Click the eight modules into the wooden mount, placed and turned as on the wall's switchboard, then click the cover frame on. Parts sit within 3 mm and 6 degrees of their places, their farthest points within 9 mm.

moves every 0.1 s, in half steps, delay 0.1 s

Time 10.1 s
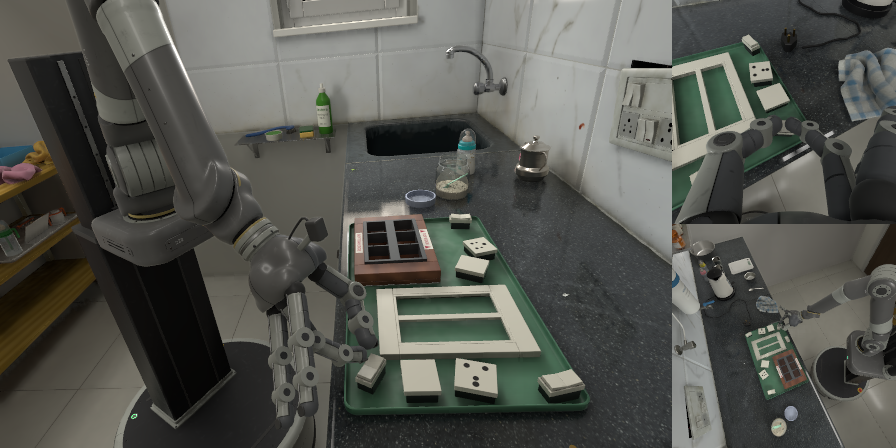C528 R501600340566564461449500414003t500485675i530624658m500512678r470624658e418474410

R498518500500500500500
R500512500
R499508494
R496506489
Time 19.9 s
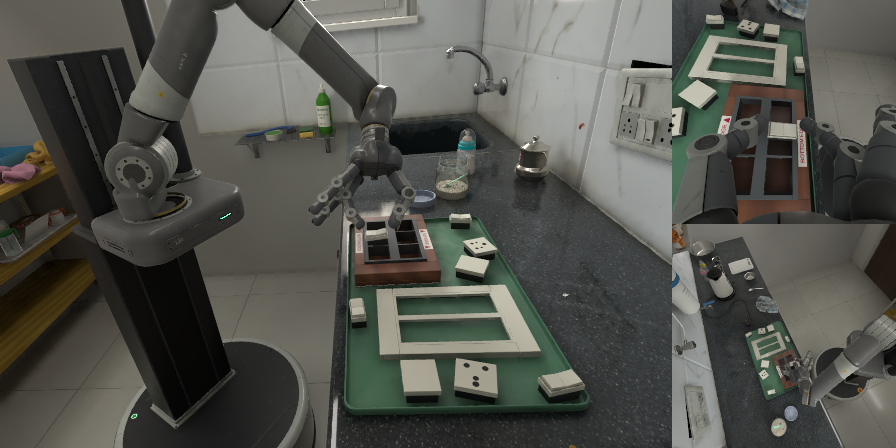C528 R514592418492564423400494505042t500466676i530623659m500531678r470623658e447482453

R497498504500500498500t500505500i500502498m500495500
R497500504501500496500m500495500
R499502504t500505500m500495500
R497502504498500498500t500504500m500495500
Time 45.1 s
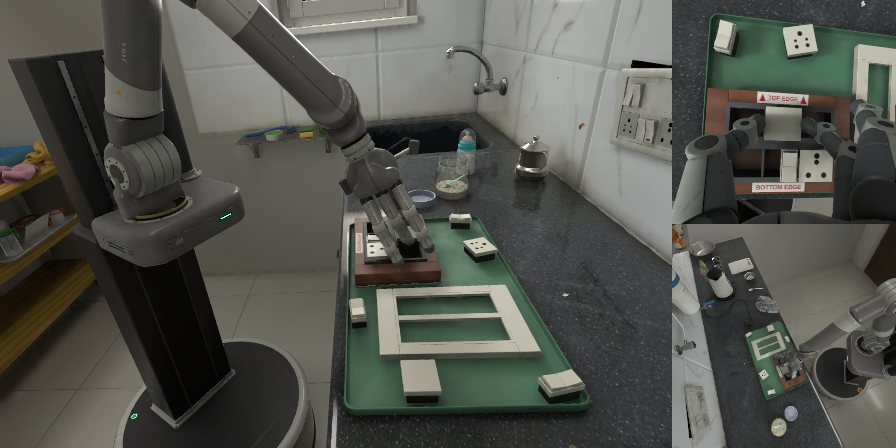C528 R527600419544589492497492400048t500463676i530595676m500534678r470594676e424471430

Rt500496500m500503500
R500496500t500494500i500514492m500506500r500515493
R502480500500500502500i500517490r500520489
R500468500t500505500i500527482m500495500r500527482
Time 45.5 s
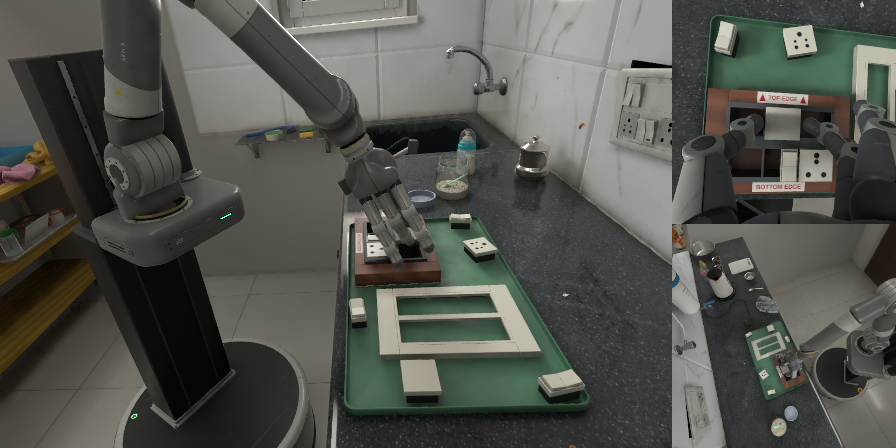C528 R527598418544589492497493400058t500458676i530606671m500539678r470606671e423471430

R498472500501496494500t500505500m500495500
R498486500501492484500t500505500m500495500
R496496501500492478500t500505500m500495500r500504496
R496502501501494474500t500505500m500495500
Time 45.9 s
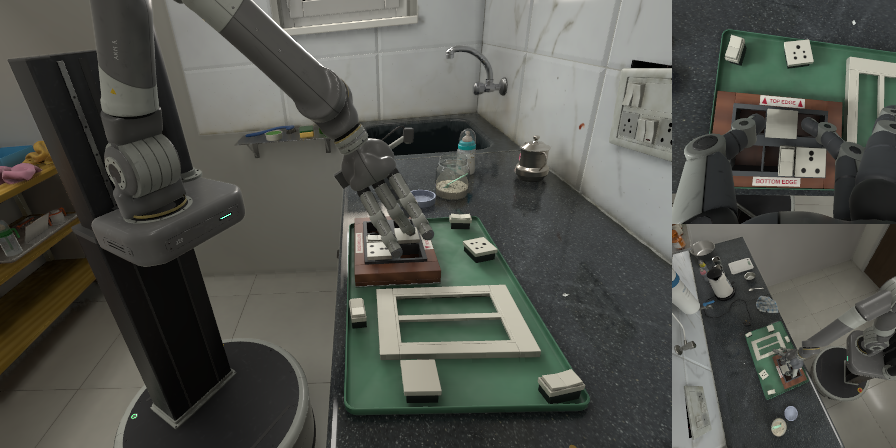C528 R527594419553584495500493400047t500463676i530623659m500534678r470624658e417469430

R496502501502500472500t500505500m500495500
R496504501504508472500t500505500m500495500
R495504505503516476500t500505500m500495500
R497502504501520486500t500505500m500495500e508498522
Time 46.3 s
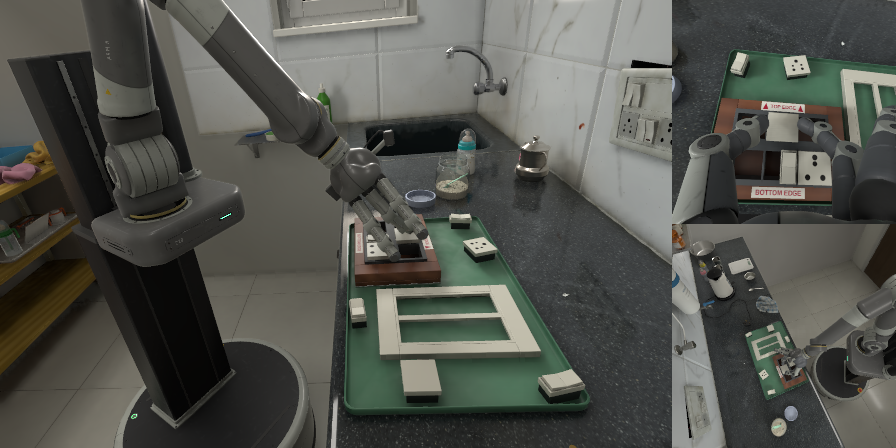C528 R526594419569572493494496400035t500469676i530623659m500527678r470624657e416469430

R500500502502522492500t500505500m500495500
R498502500501524496500t500505500m500495500
R498502502500524500500t500505500m500495500
R499500504502524502500t500505500m500495500
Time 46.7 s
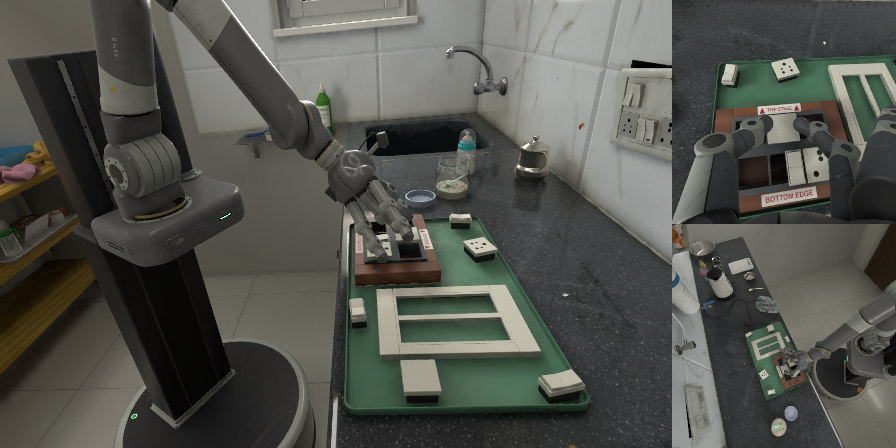C528 R526594419569570481476497403024t500474676i530623659m500521678r470624657e417468435

R500500502502524502500t500505500m500495500
R500500502504524503500t500505500m500495500
R500500502504526503500t500505500m500495500
R500502502503526505500t500505500m500495500
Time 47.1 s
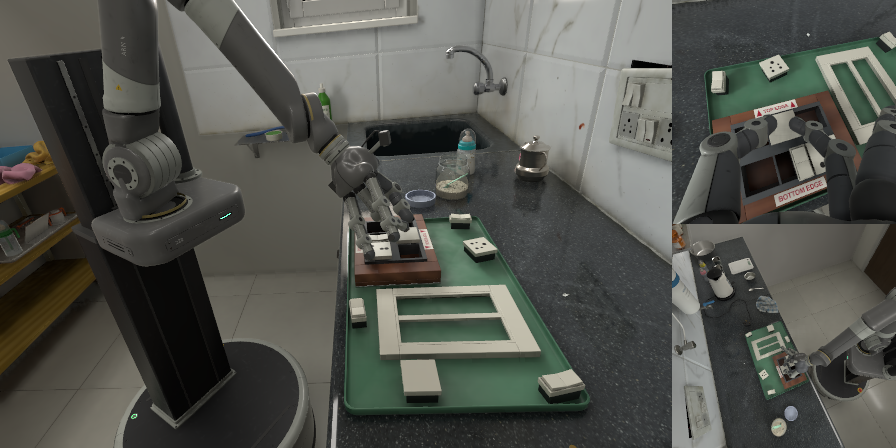C528 R526594419563572470459498409013t500480676i530623659m500516678r470624657e419469439

R502502500505528507500t500505500m500497500
R502500502505530507500t500502500m500497499
R502500502507532507500t500506498i500499500m500489496r500497503
R500502502509534508500t500502500i500502498m500499500r500501500
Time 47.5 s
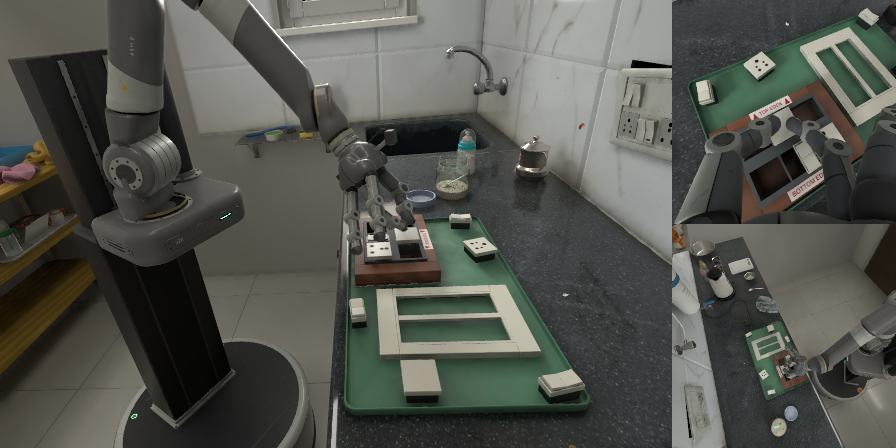C528 R526594419551576460440499420003t500484676i530622659m500510677r470624657e423470441

R500502502509534508500i500504497m500502501r500501500
R502500502509530508500i500505496
R502500502507524505500
R500500500505516503500
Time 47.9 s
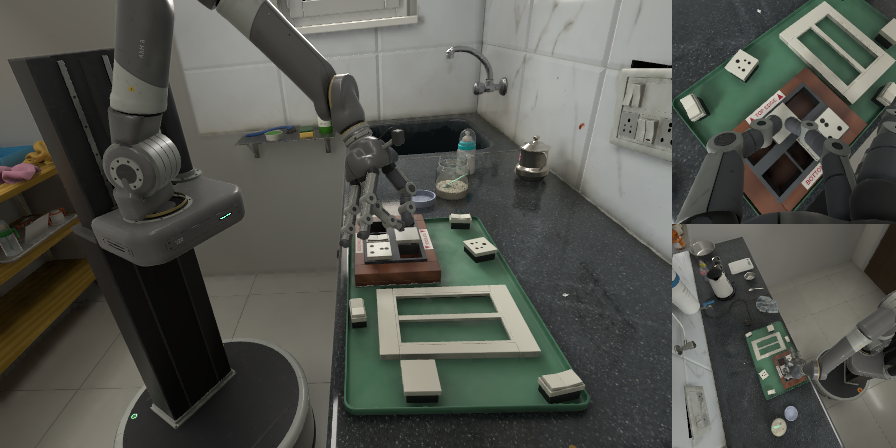C528 R526595420537581455423500436003t500485676i530624657m500511678r470624658e428472441

Rm500501500
hold
hold
R500508500
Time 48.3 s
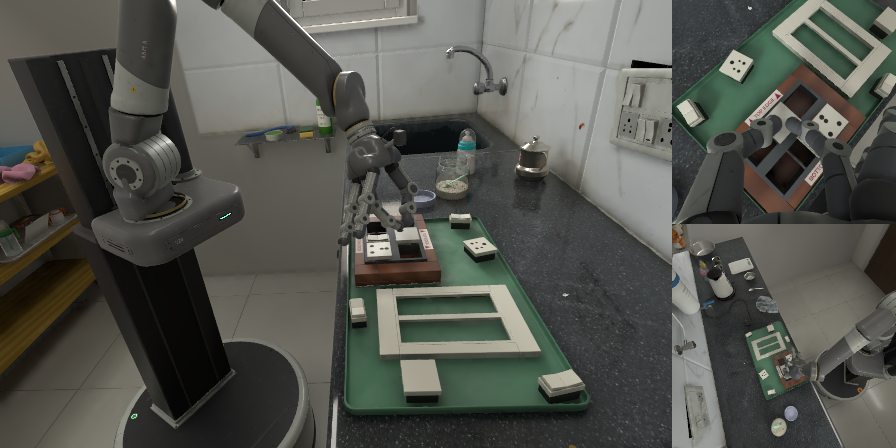C528 R526595420535582455421500438004t500485676i530625657m500512678r470623658e429472441

R502516500
R502518498
R500518498500502500500
R498522498
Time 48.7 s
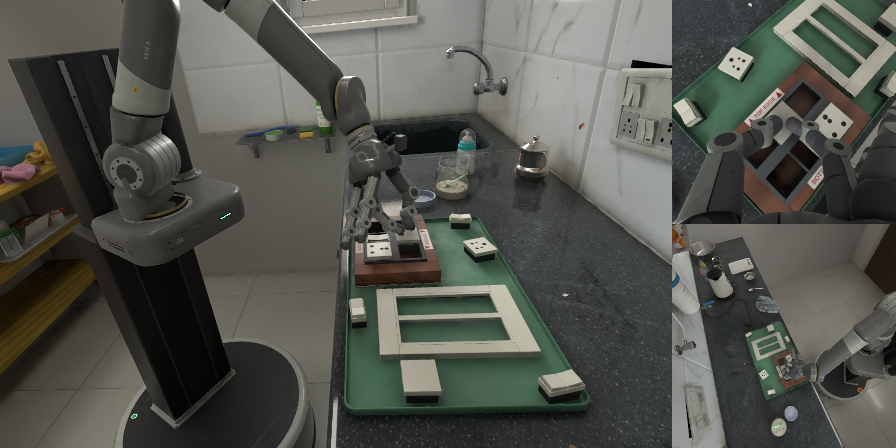C528 R526597420536582455421500438003t500486675i530625657m500512678r470623658e431473441

R499526496
R497534493t500497502
R497540493
Rt500500501i500499501m500495499r500501499
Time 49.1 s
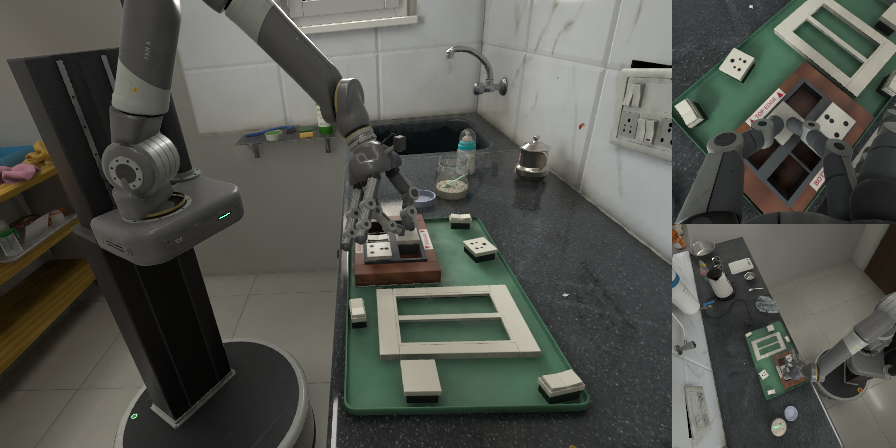C528 R527598420537581454421502438002t500488674i530625657m500513677r470623658e432473442

R497540493t500505498i500496504m500487495r500498502
Rt500510496i500493506m500479491r500494505
Rt500512495i500491507m500478489r500491507
R491532492t500510497i500493506m500481491r500492506
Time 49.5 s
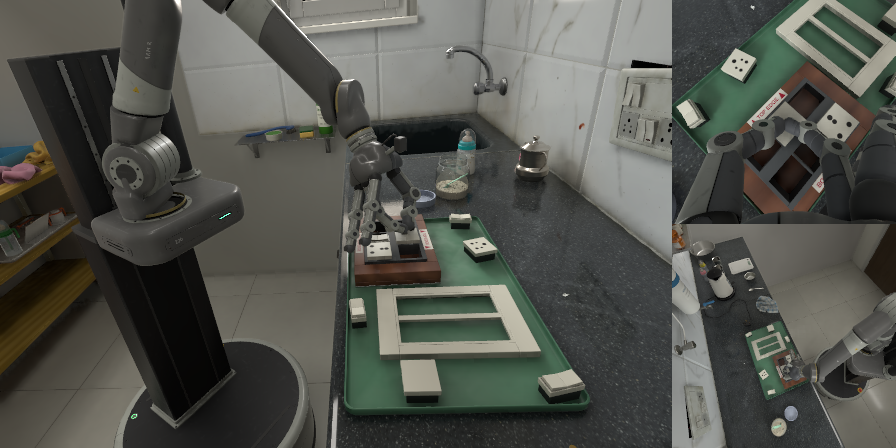C528 R527598420538581455421502438000t500490672i530616664m500508675r470616664e432473442

R491504492t500501500i500501499m500493496r500501499
R490476490t500483503i500505496m500514501r500510492
R492468470495508503500t500472503i500507494m500529503r500510492
R494474448494514501500t500472503i500509492m500529503
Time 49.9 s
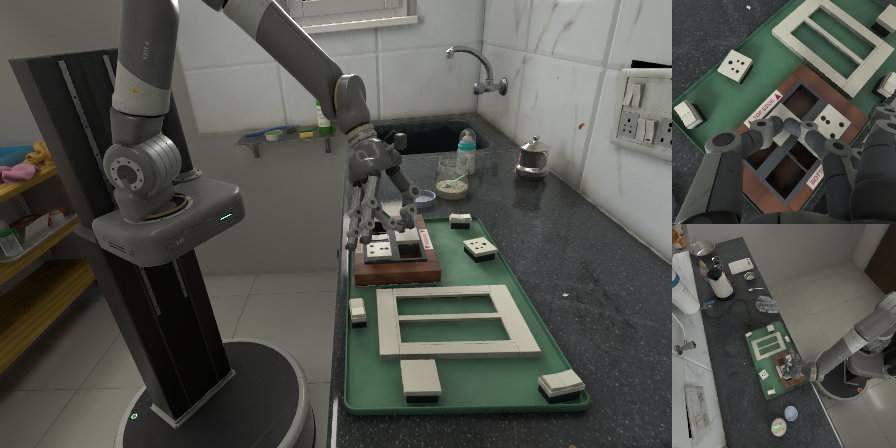C528 R526594417535581453420500440017t500478675i530617663m500519677r470616665e429472441

R495486424492520500500r500505496
R492488407490524500500t500491500m500509500r500505496
R491490402488524500500r500505496
R493494403488526500500r500505496
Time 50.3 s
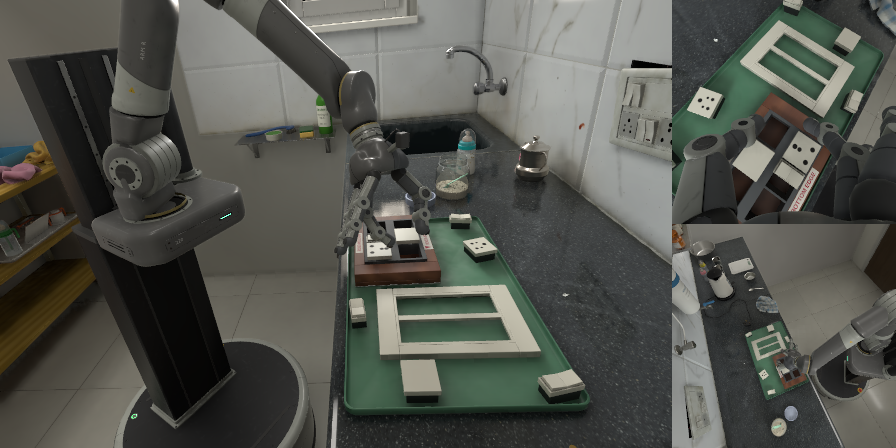C528 R524591398526578442411496455055t500460676i530624657m500538678r470620661e432473438

R493500403489526502500r500505496
R491502402489524502500
R491504402487524502500
R491506400487526502500
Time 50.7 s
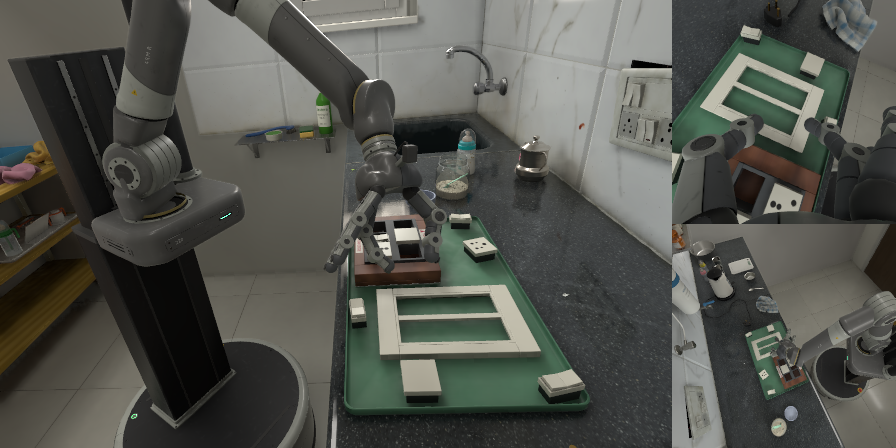C528 R523591375512573432404492474056t500460676i530624657m500539678r470624657e440477434

R493512403489526502500
R493516403489524504500
R493518403489524504500
R494520407489522504500
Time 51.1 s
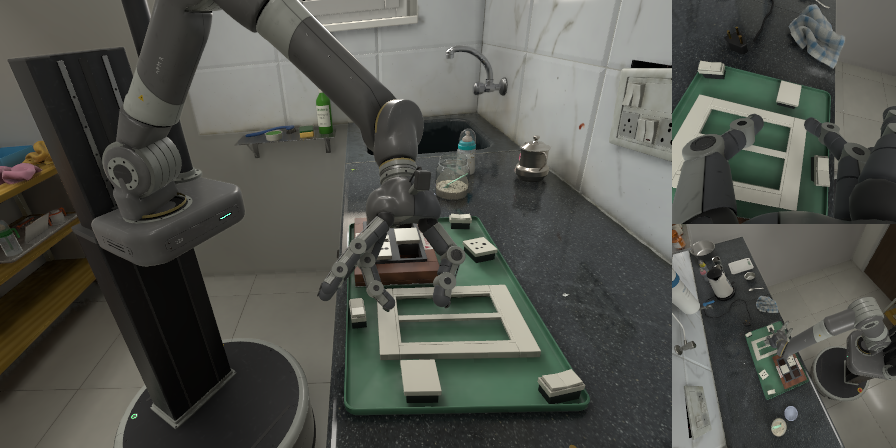C528 R521594353496567426401488494056t500460676i530624657m500539678r470625657e451485428

R495518424491518504500
R495514444493514503500
R497508473
hold
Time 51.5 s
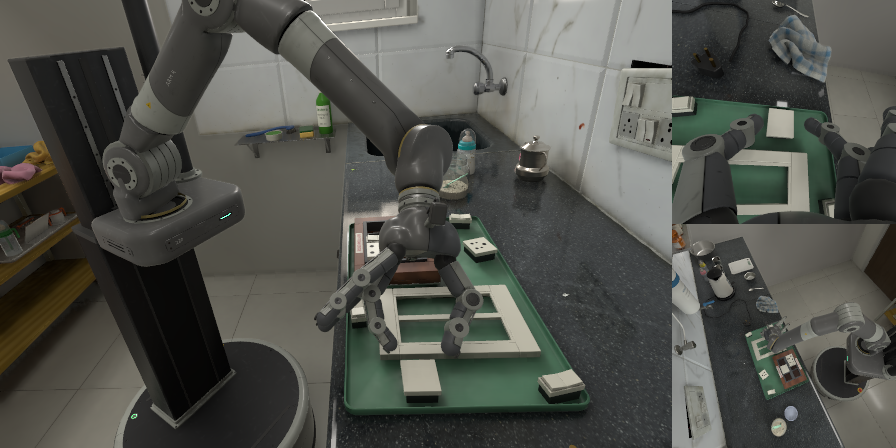C528 R521598340487564424401486505056t500460676i530624657m500539678r470625657e458492423

R498498500
hold
R500504498
R500520492
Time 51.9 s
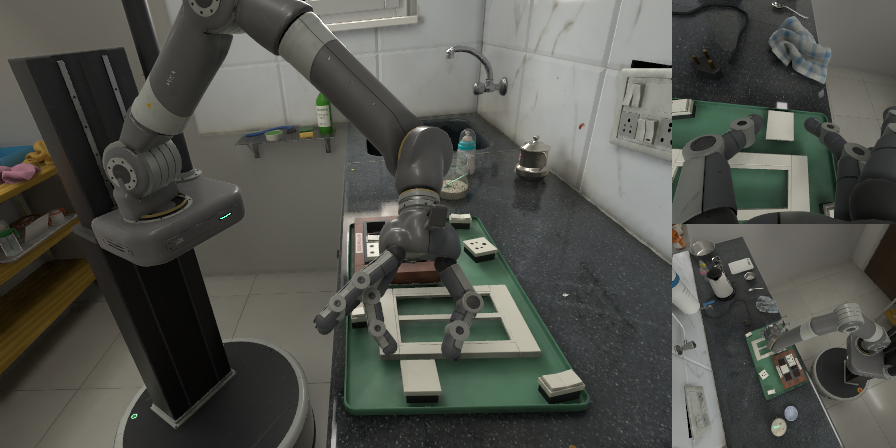C528 R521598340487563424401486505056t500460676i530624657m500539678r470625657e458492423

R497536483
R497538485
R498528491
R500518498
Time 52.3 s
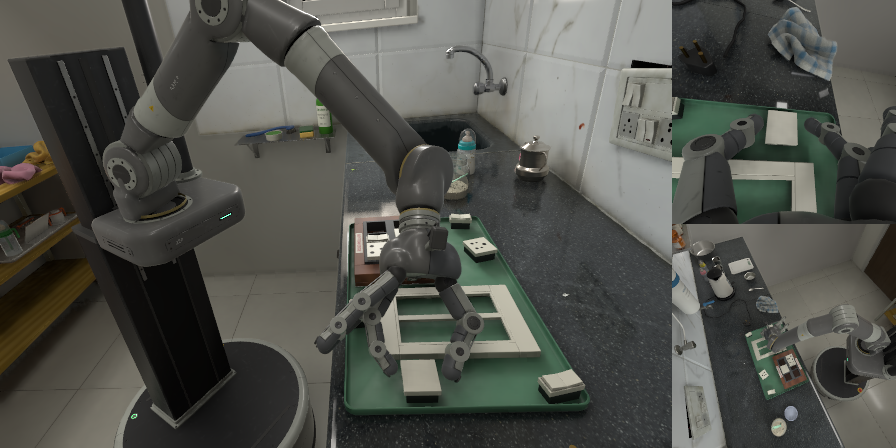C528 R520605337487563424401486505056t500460676i530624657m500539678r470625657e461496421

R500512500t500504500m500496500
R500508502t500505500m500495500
R500504502t500505500m500495500
R500502500t500505500m500495500
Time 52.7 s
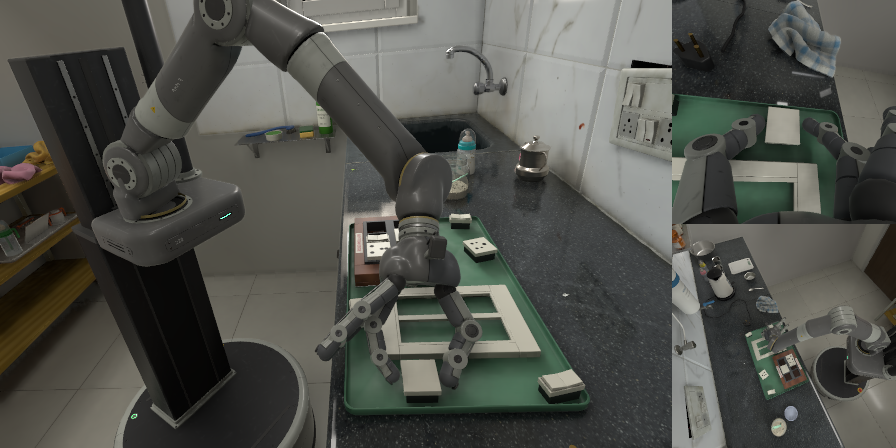C528 R520607337487563424401486505048t500463676i530624657m500535678r470625657e462497421

Rt500505500m500495500
Rt500505500m500495500
Rt500503499i500500501m500495499r500499501
Rt500509497i500495504m500485495r500495504
R500498500t500515495i500493506m500475491r500493506
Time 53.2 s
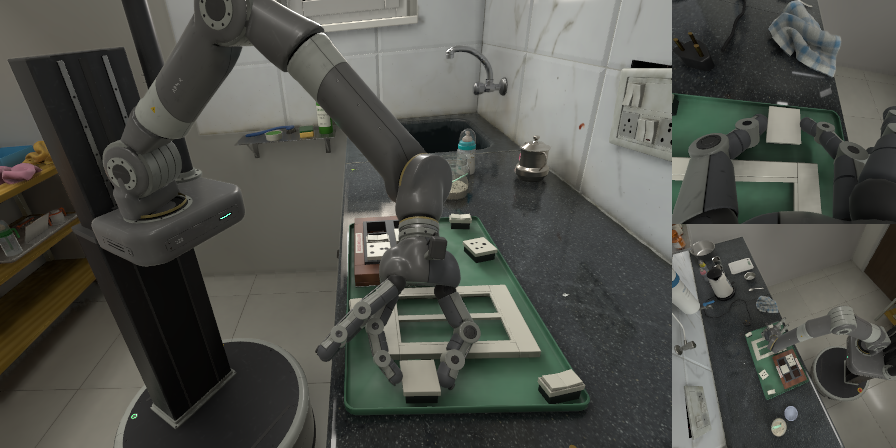C528 R520607337487563424401486505043t500466676i530624657m500532678r470624657e462497421

R500488500t500517495i500492506m500474491r500493506
R500472500t500517495i500492506m500474491r500492506
R500444500t500517495i500492506r500492506
R500426500i500492505r500492506
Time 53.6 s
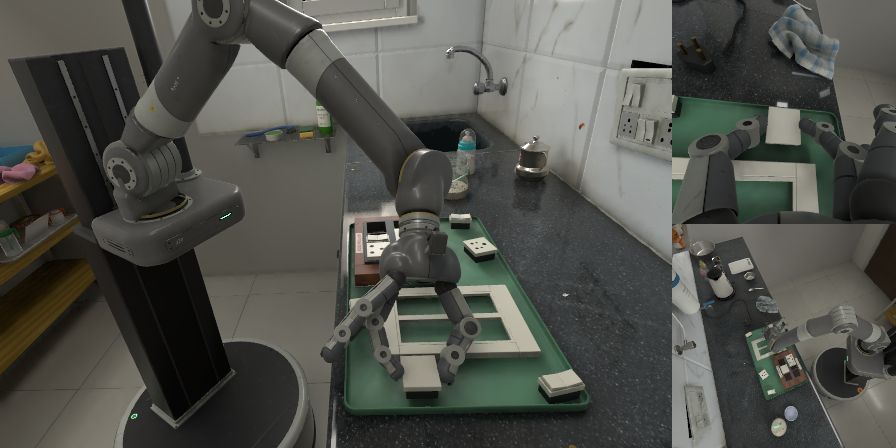C528 R520603337487563424401486505040t500467675i530615665m500531677r470615665e459494422

R498448500i500492505r500492505
R500484500i500492505r500492505
Ri500492505
Ri500492505r500494503
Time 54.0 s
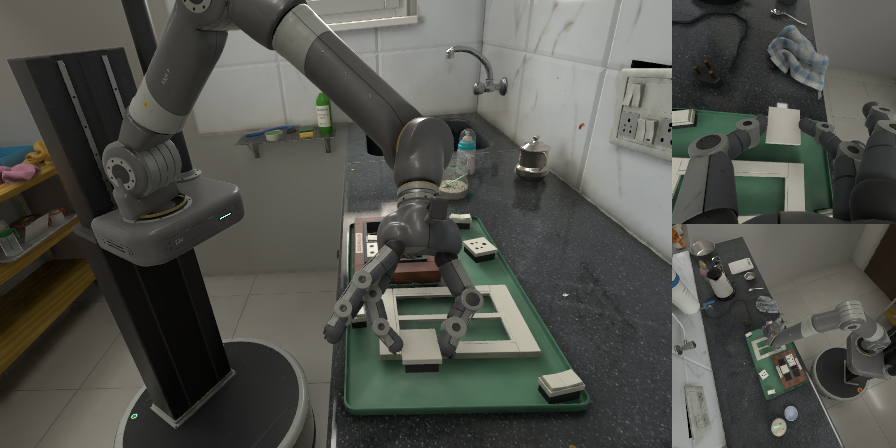C528 R520594337488564424401486505040t500467675i530605671m500531677r470605671e456491422

R499498504i500491504
R503494527504500499500r500496502
R507490555510502500500i500496502r500495502
R511486580512502500500
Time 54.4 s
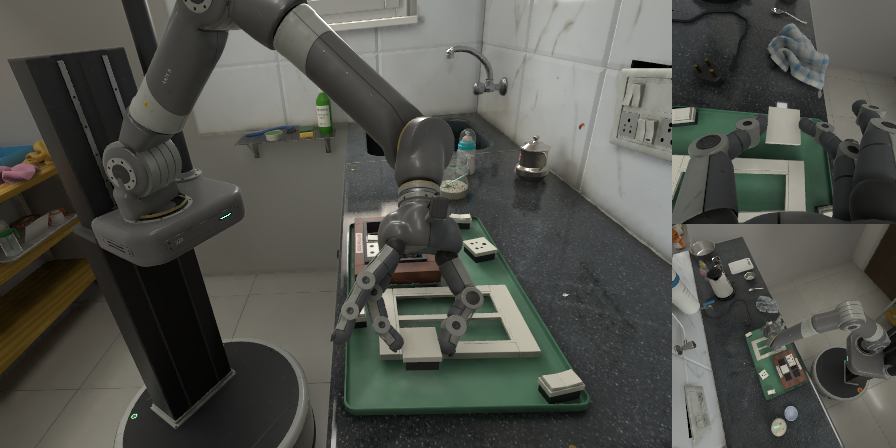C528 R521593341487565425401486505040t500467675i530595676m500531677r470600674e455489424

R516486595513502498500
R514490601510502500500r500497501
R514494603508500502500
R514500601504500501500
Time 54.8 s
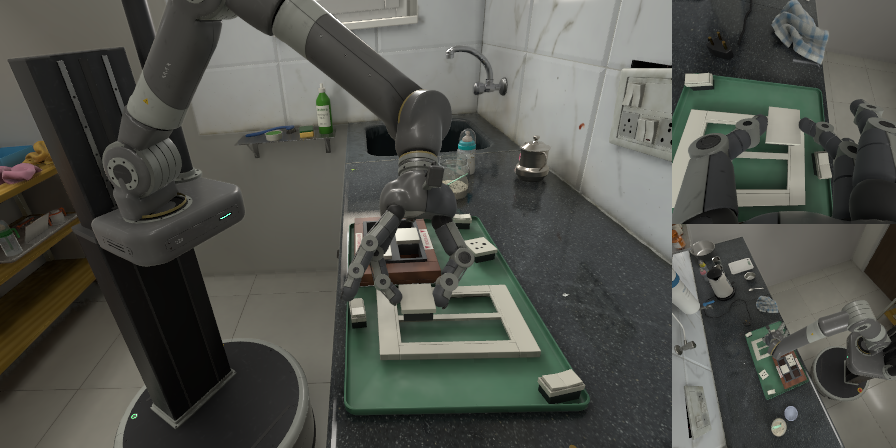C528 R523591362487571431401486504040t500467675i530595676m500531677r470595676e452486431

R514502601
R514508603498500502500
R516512601494500501500
R516516601492500500500
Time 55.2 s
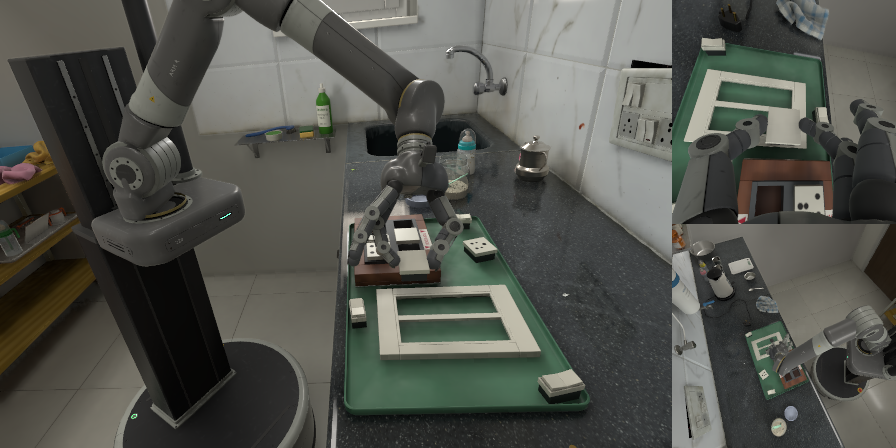C528 R526592385487571430401486504040t500467675i530595676m500531677r470594676e454487440

R513518596489498502500
R510520582489498502500
R508516561489498502500
R504508529
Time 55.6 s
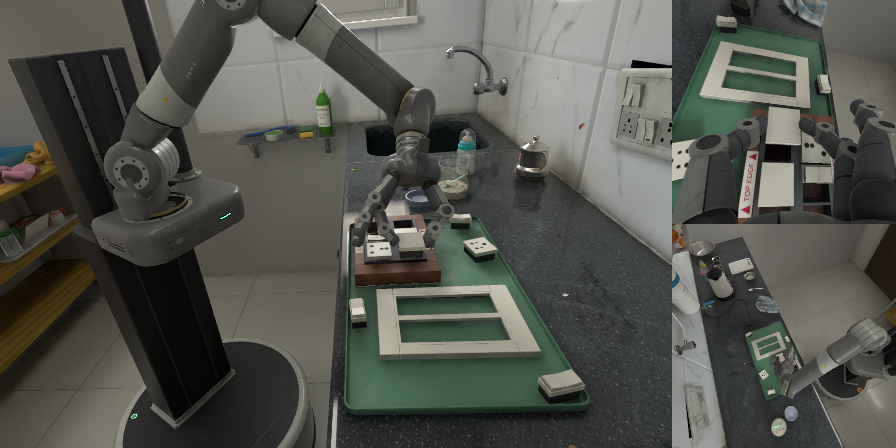C528 R528595405488565425401486504040t500467675i530595676m500531677r470594676e459491450

hold
hold
R500500500
R500500502
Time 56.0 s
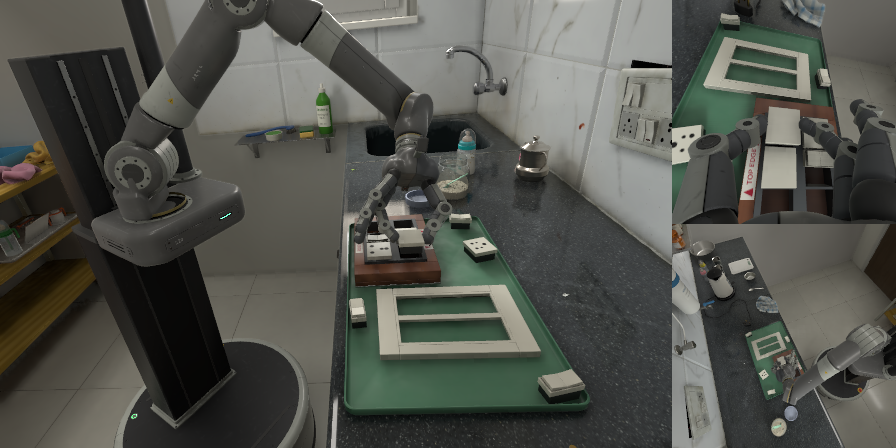C528 R528596407488563424401485504040t500467675i530595676m500531677r470594676e459491451

hold
hold
R498502498
R498510498
R498520500
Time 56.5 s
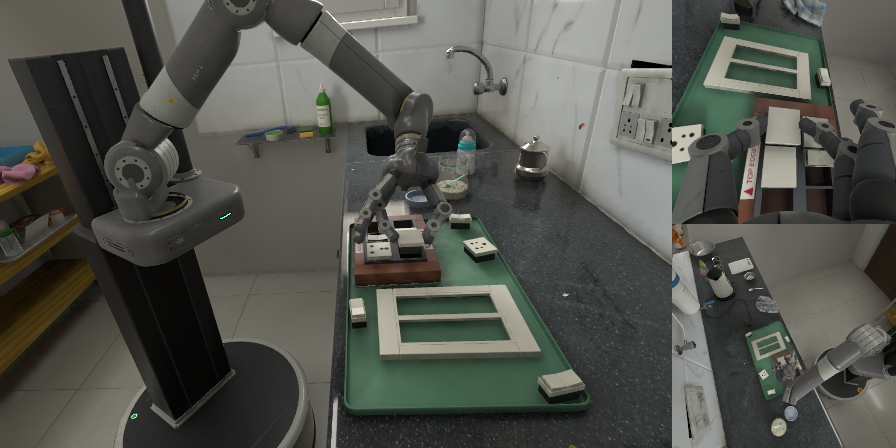C528 R528596407488564424401485504040t500467675i530595676m500531677r470594676e460492451

R500520500
hold
hold
hold
